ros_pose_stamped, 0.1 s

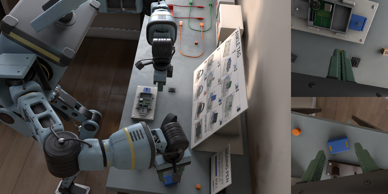R 585 -368 57, 0 0 -100, -88 -48 0, 58. L 488 7 69, 0 0 -100, -7 100 0, 1. Base. Camera 616 -924 1054, -13 66 -74, 98 20 0
right_pose: {position: {x: 0.5850, y: -0.3676, z: 0.0569}, orientation: {x: -0.860, y: 0.510, z: 0.001, w: 0.002}}
right_gripper: {position: 0.0577}
left_pose: {position: {x: 0.4877, y: 0.0068, z: 0.0690}, orientation: {x: -0.033, y: 0.999, z: 0.001, w: 0.001}}
left_gripper: {position: 0.0008}
base: {forward: 0.0000, left: 0.0000, turn_left: 0.000}

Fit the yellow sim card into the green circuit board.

right_pose: {position: {x: 0.5850, y: -0.3679, z: 0.0566}, orientation: {x: -0.860, y: 0.510, z: 0.001, w: 0.002}}
left_pose: {position: {x: 0.4536, y: -0.0418, z: 0.0660}, orientation: {x: -0.033, y: 0.999, z: 0.002, w: 0.000}}
left_gripper: {position: 0.0000}
